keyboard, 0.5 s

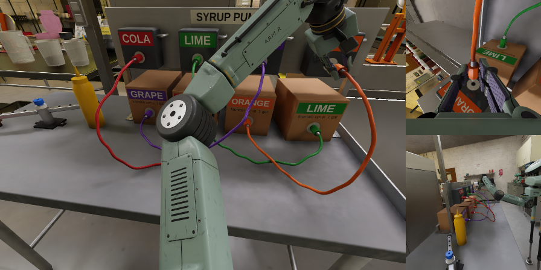R 370 137 515, 65 71 28, -76 64 11, 24. Camera 429, 0 57 82, 100 0 0

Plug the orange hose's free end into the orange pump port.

> d3 w23 x24
